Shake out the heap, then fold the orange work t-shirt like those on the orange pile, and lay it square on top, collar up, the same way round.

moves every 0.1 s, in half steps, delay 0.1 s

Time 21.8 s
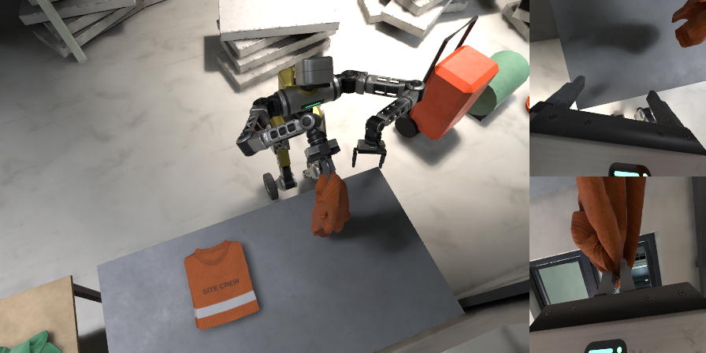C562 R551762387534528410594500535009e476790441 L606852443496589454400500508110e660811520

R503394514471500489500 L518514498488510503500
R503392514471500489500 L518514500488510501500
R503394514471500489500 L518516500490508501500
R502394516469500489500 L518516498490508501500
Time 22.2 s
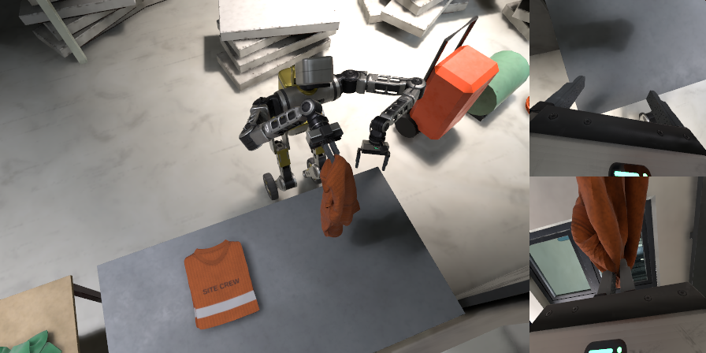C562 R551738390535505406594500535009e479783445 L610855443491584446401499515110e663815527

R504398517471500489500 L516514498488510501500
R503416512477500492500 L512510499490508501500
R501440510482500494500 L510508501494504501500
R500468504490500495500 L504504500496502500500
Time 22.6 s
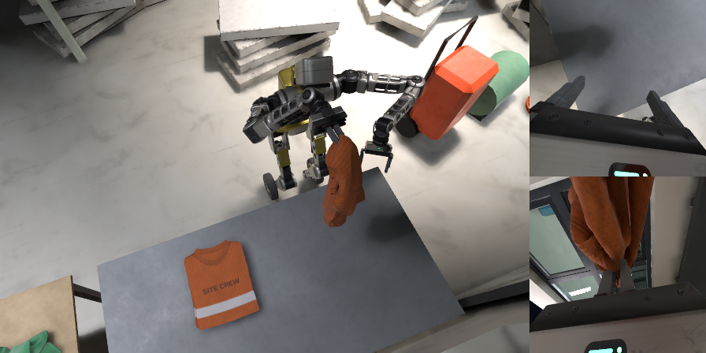C562 R552718393535486407594500535009e483778448 L614858442487580441402500521110e665818532

R500490500496500498500
R500500500 L500500500
hold
hold
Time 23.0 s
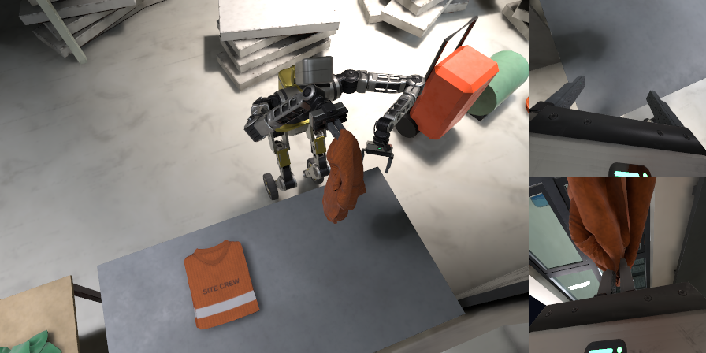C562 R552716393534483408594500535009e483778448 L614858442487579440402500522110e665818533

hold
hold
L500500500
hold
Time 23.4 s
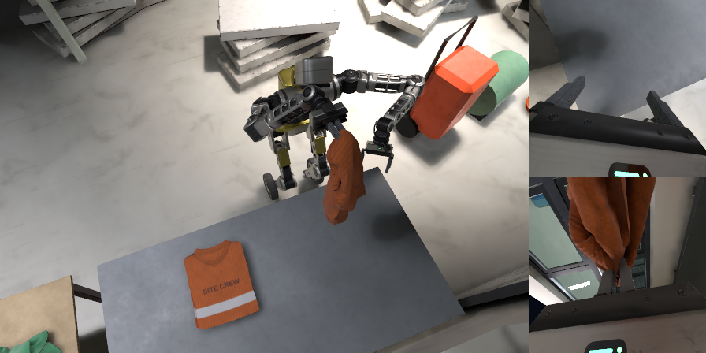C562 R552716393534483408594500535009e483778448 L614858442487579440402500521110e665818533

hold
R500498500498500500500
R500534500
R500600500
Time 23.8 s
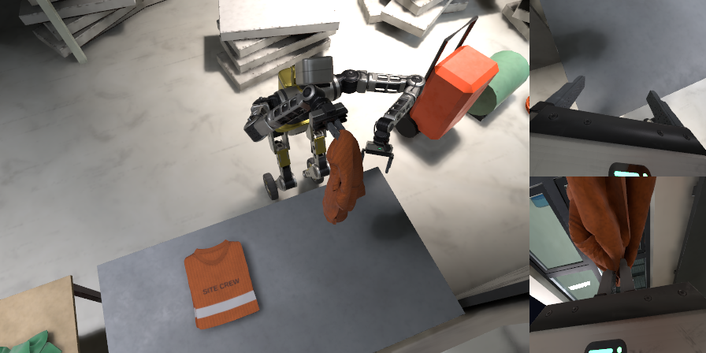C562 R552717393534482408594500535009e482779447 L614858442487579440402500521110e665818533

R498648496e444582458
R498656496
R502606500
R502536502
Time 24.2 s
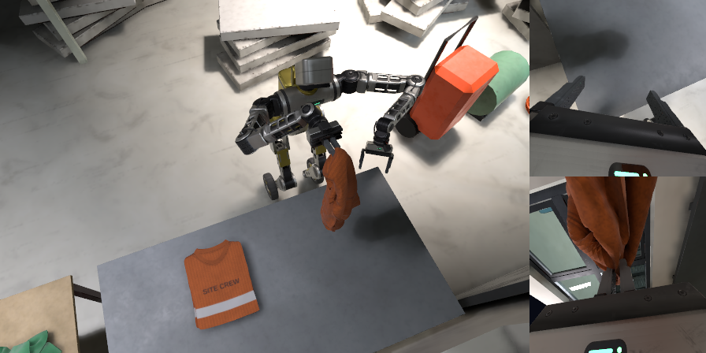C562 R552747393535482408594500535009e471795440 L614858442487579440402500521110e665818533

R500448502
R500374500
R502338504
R501354506
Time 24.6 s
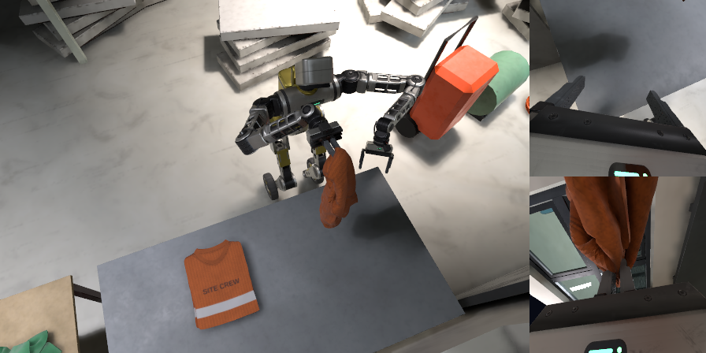C562 R552731393534483408594500535009e479783445 L614858442487579440402500521110e665818533

R500418504
R498496500
R498580496
R500640496
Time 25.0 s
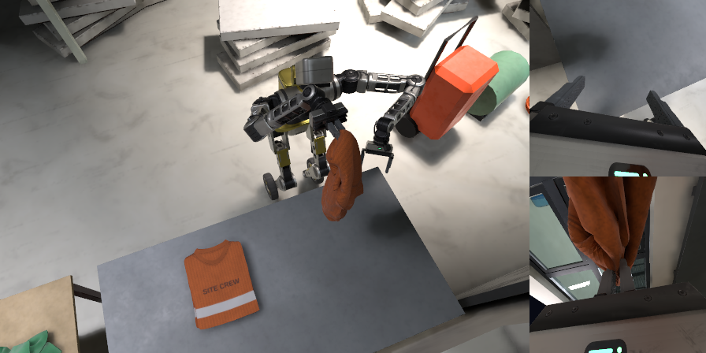C562 R552720394534482408594500535009e479782446 L614858442487579440402500521110e665818533

R500664498e446588461
R500622500
R500554500
R502466502
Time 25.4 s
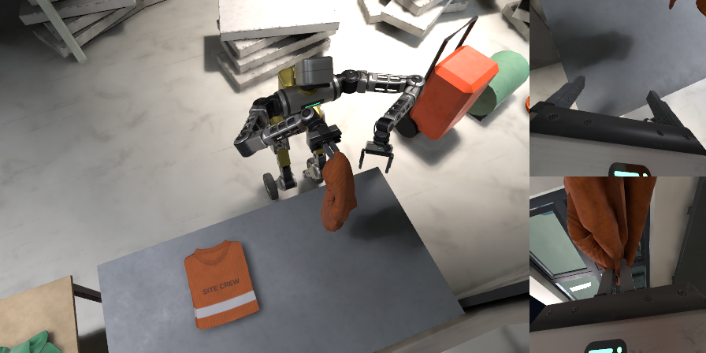C562 R552748393535482408594500535009e471795440 L614858442487579440402500521110e665818533

R500388500
R502344502
R502346504
R500404504
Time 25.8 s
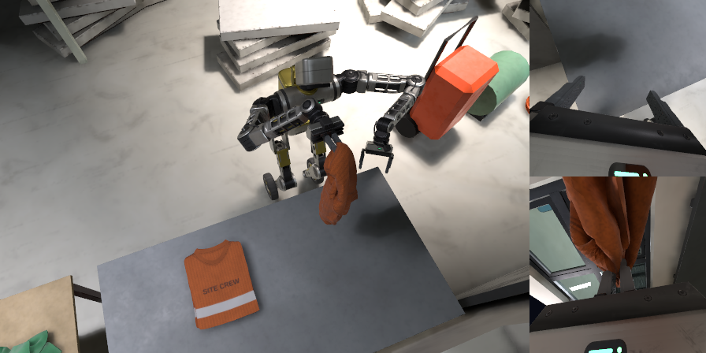C562 R552724393534483408594500535009e482780447 L614858442487579440402500521110e665818533

R498478502
R498566498
R500632496
R500662496
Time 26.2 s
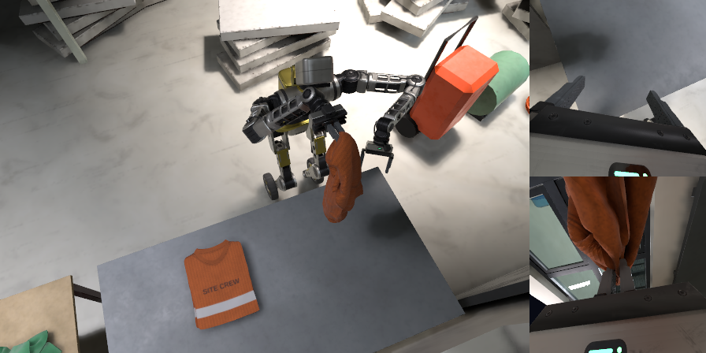C562 R552726394534482408594500535009e477786444 L614858442487579440402500521110e665818533

R500636498e458574472
R500570500
R502484500
R500402502
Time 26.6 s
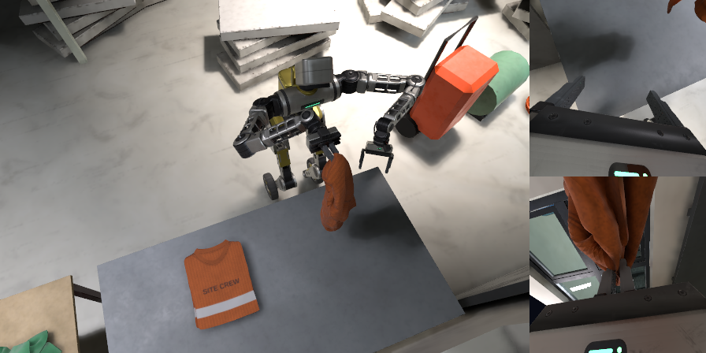C562 R552748393535482408594500535009e472794441 L614858442487579440402500521110e665818533

R500350504
R502338504
R502390504
R500458502
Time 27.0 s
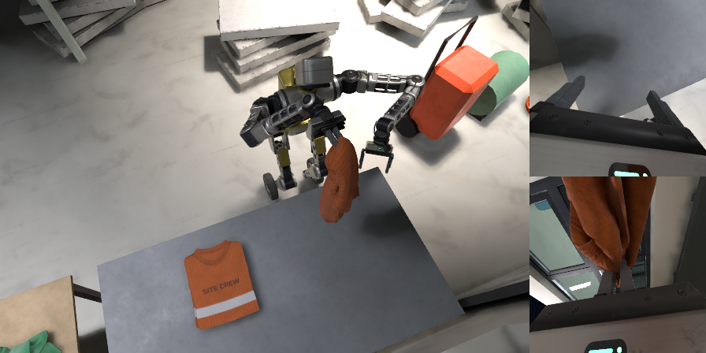C562 R552721393534483408594500535009e481781446 L614858442487579440402500521110e665818533

hold
hold
hold
hold
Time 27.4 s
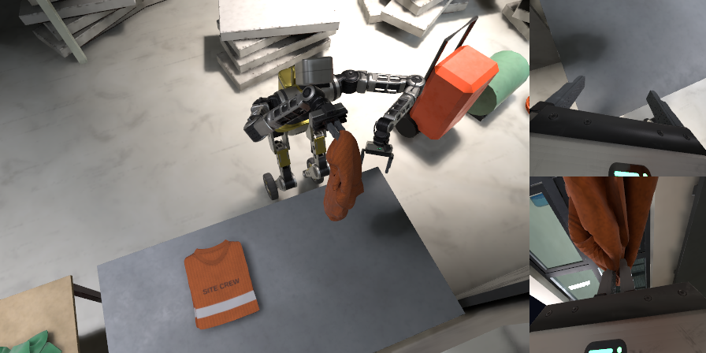C562 R552716393534482408594500535009e483778448 L614858442487579440402500521110e665818533

hold
hold
hold
E500492
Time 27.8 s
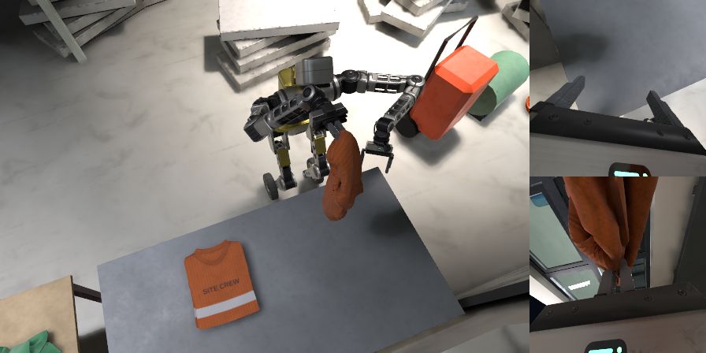C562 R552716393534482408594500535009e483778448 L614858442487579440402500521110e665818533

E501469
E502436
E502404
E503385
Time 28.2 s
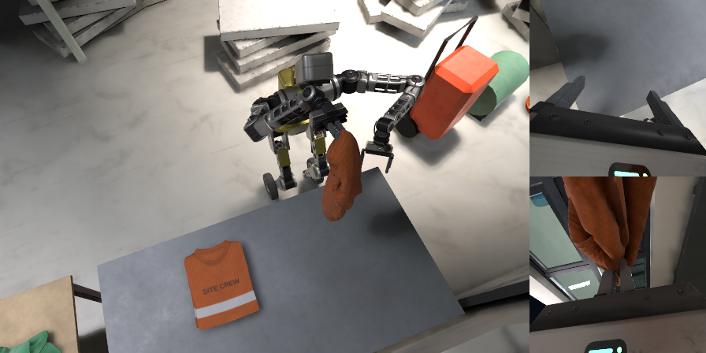C562 R552716393534482408594500535009e483778448 L614858442487579440402500521110e665818533

E503383
E502398
E502430
hold
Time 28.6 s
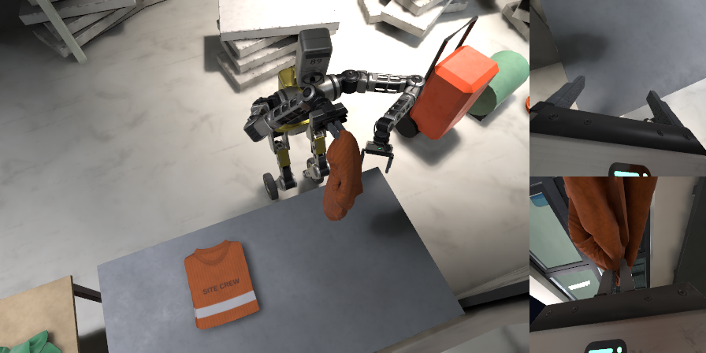C562 R552716393534482408594500535009e483778448 L614858442487579440402500521110e665818533

hold
hold
hold
hold
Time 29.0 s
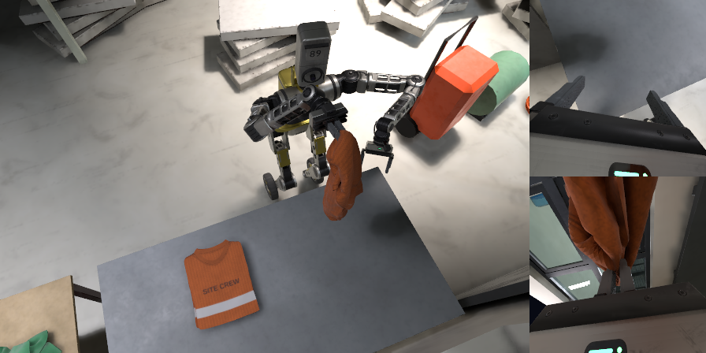C562 R552716393534482408594500535009e483778448 L614858442487579440402500521110e665818533

hold
hold
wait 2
R506498503 L488494497494498501500
R512498503 L475486493486496502500
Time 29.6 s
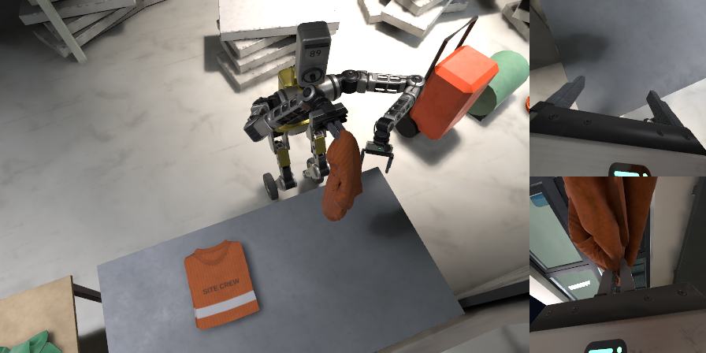C562 R552716393534482408594500535009e484778448 L614858442487579439402500521110e665818533

R520498504 L463478488477492503500e497496488
R526500505 L453472485471490503500
R528500505 L448470484470488503500
R526498503500500500500 L448470484469488504500
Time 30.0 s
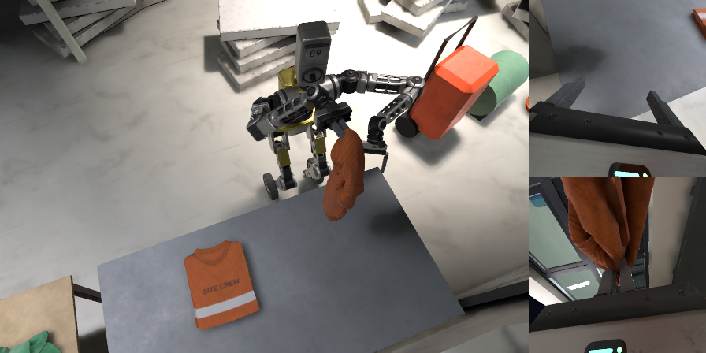C562 R557716394535482408594500535009e487777449 L605853439490566426401502515110e664818527

R528498505 L448468484469488504500
R528500505 L449468486469488504500
R528500505 L449466486467490504500
R526500505 L449468486470490503500
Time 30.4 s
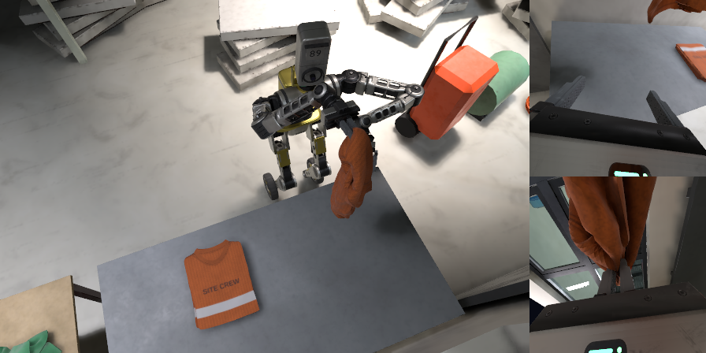C562 R562716395534483408594500535009e491776450 L595847437495550413400501506110e661821519

R522498505 L459474489475490503500
R516498502 L471480493482494502500
L484490496490498501500
hold
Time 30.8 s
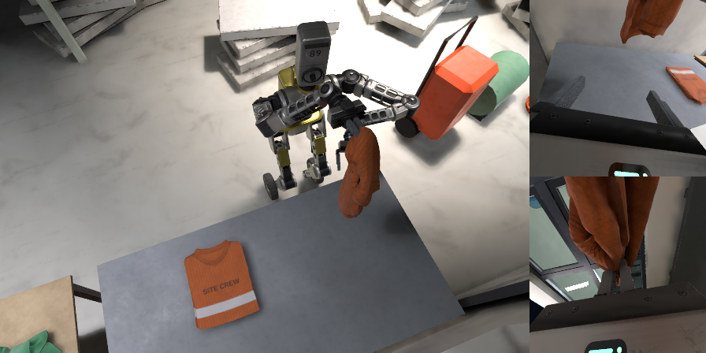C562 R567716396535483408594500535009e496775451 L585841434500531405400499500110e654824506

R500500502
hold
R500500500
hold
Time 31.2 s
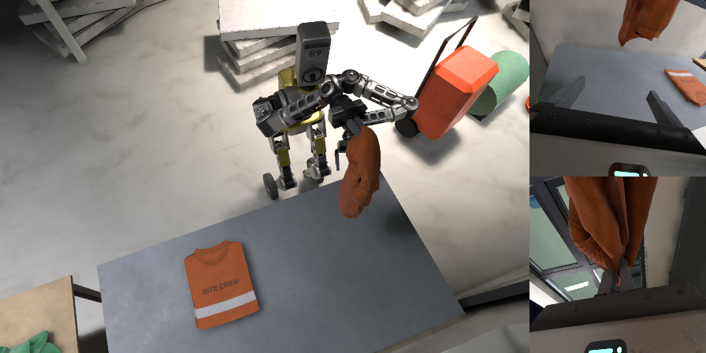C562 R567716396535483408594500535009e495775451 L585841434500531405400499500110e655824506

hold
hold
hold
hold
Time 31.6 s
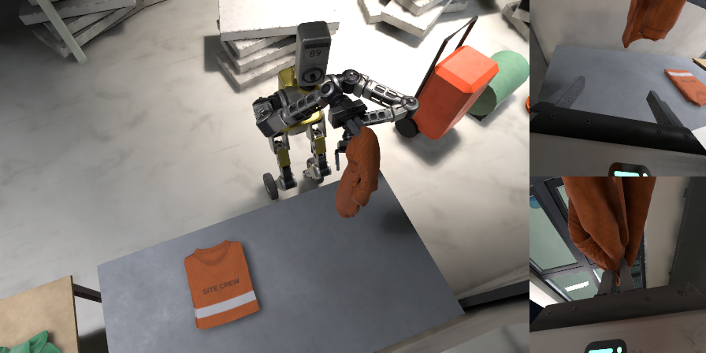C562 R567716396535483408594500535009e495775451 L585841434500531405400499500110e655824506

hold
hold
hold
hold
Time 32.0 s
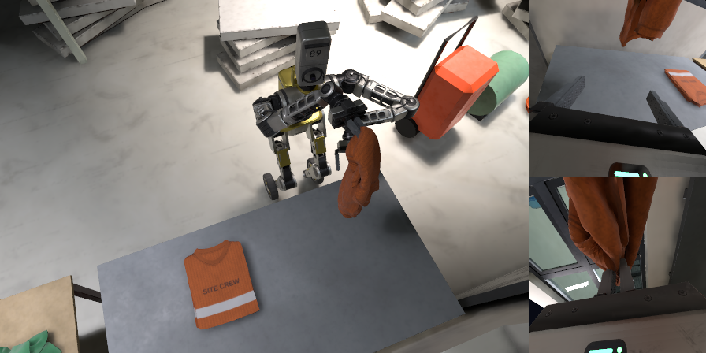C562 R567716396535483408594500535009e495775451 L585841434500531405400499500110e655824506

hold
L497500492498498500500e491488491
L488500481494498499500e479442475
L483500476494498499500e463382470
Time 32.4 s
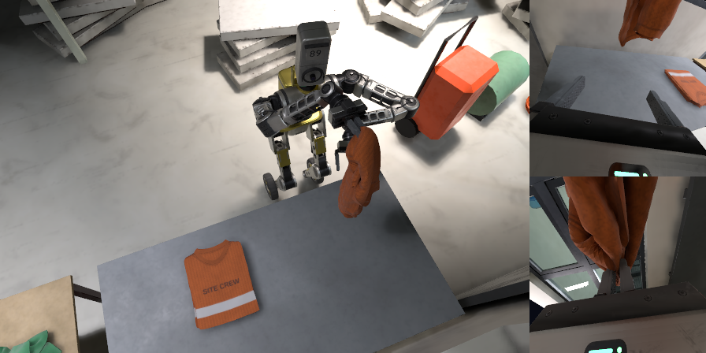C562 R567716396535483408594500535009e495775451 L585841433501530405400499499110e653819504

L487500474494496499500e443344473
L493498473492494499500e420350477
L495498473492494499500e414382480
L494500469492494499500e410414478
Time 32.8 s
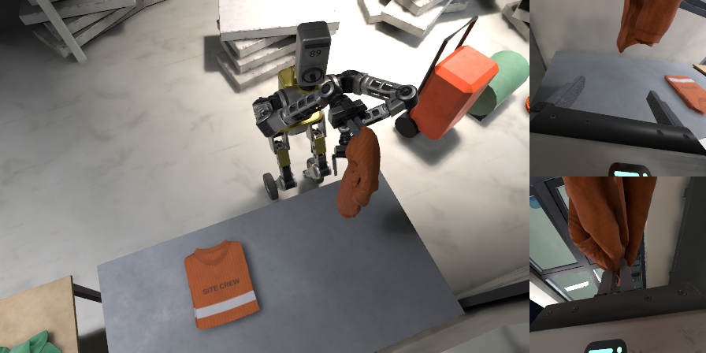C562 R567716396534483408594500535009e495775451 L582841427504524403400500496110e637789498

L491498457488492499500e405442469
L486496444486490498500e410470463
L487496438484490498500e422494463
L491498439482490498500e434508464
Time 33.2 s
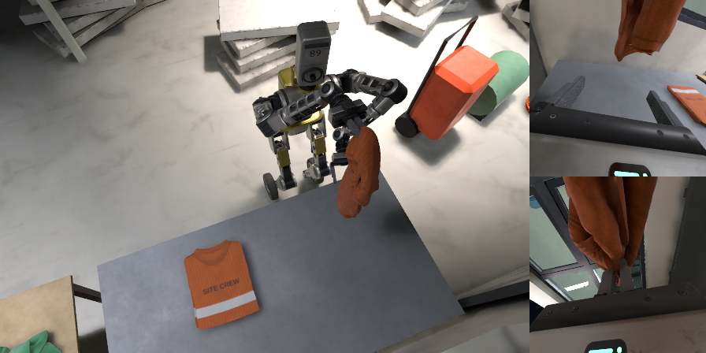C562 R567716396534483408594500535009e495775451 L580840416510514402401501490110e618781491

L497498441482490498500e442516465
L499496439484490498500e453520470
L503496438490494499500e468520478
L507498440496496500500e480516486
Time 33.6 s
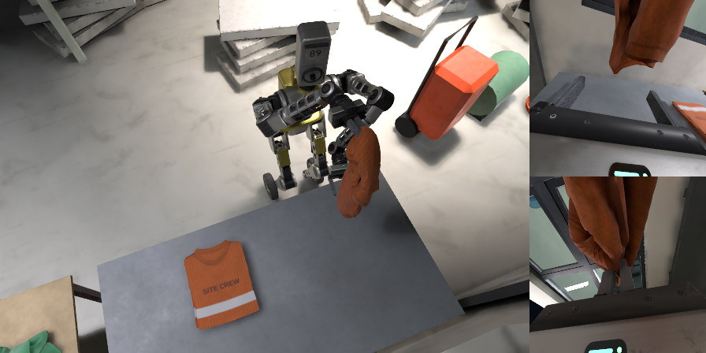C562 R567716396535483408594500535009e495775451 L579840404517502401401500483110e609784485

L509494441e489514489
L509492441e495516489
L511490441e497514492
L512490445e497514492
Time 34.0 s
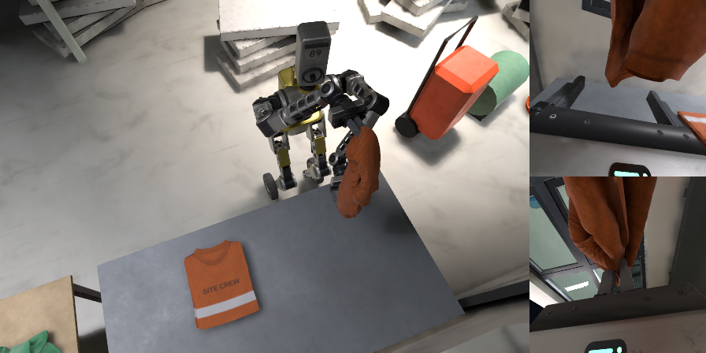C562 R567716396535483408594500535009e495775451 L581838389519500402402500481110e605789482

L513492457e499512494
L509494471
L506496487
hold
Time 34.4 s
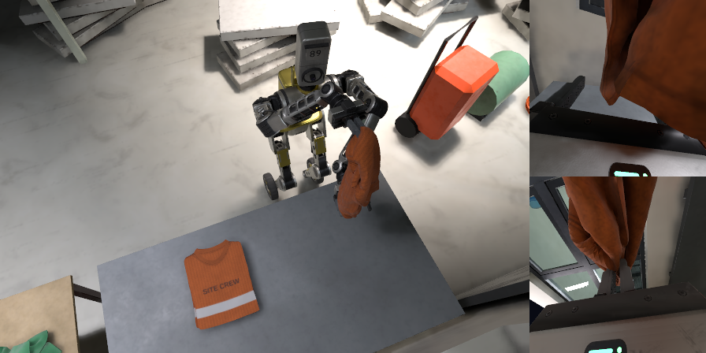C562 R567716396535483408594500535009e495775451 L583836380519500402402500481110e605791480

hold
hold
hold
hold
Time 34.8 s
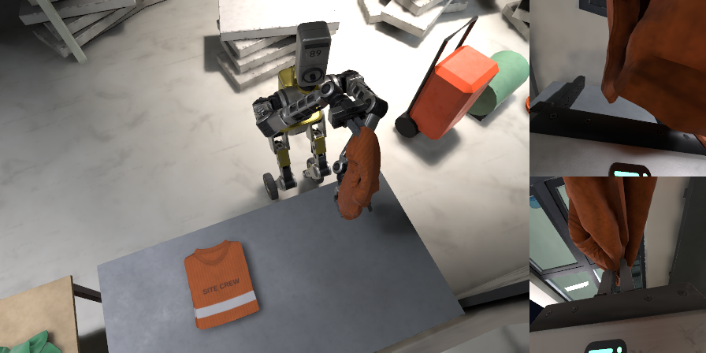C562 R567716396535483408594500535009e495775451 L583836380519500402402500481110e605790481

L500500500500500500460
L500500500500500500460
L500502500500500500460
L500502500500500500460
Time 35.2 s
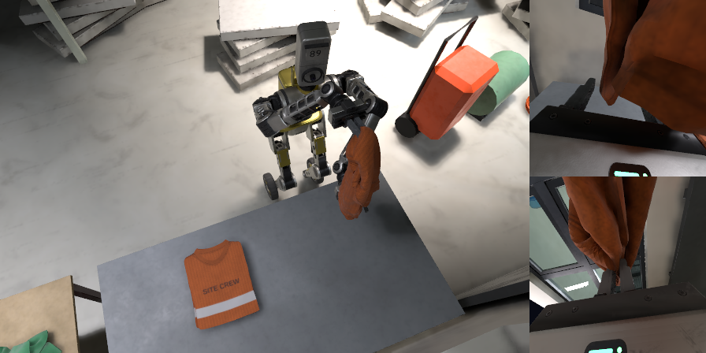C562 R567716396535483408594500535009e495775451 L583836380519500402402500481056e605791481

L500500500500500500460
L500500500500500500470
hold
hold
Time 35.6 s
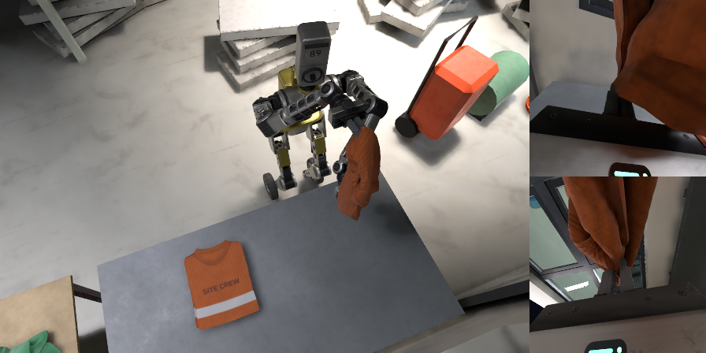C562 R567716396535483408594500535009e495775451 L583836380519500402402500481003e605791480

hold
hold
hold
hold
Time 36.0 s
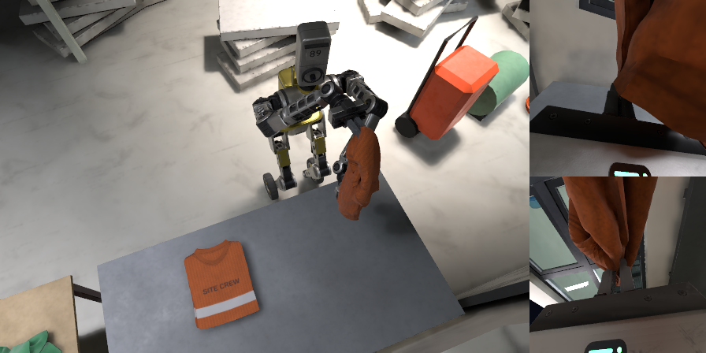C562 R567716396535483408594500535009e495775451 L583836380519500402402500481003e605791480

hold
hold
hold
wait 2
R487506492504500502500 L517490510504500500500
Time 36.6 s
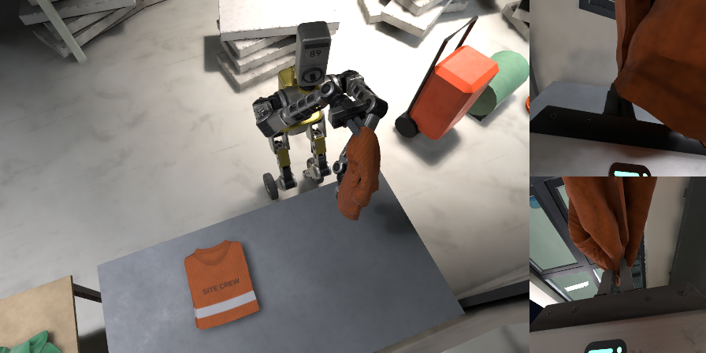C562 R567716396535483408594500535009e495775451 L583836380519500402402500481003e605791480

R470516484506500503500 L536482520512500503500e541472525
R452528478510500503500 L555470529518498504500e576470541
R441538471513500506500 L568460536522496505500e596474553
R439542469515500506500 L574452539525496507500e597476564
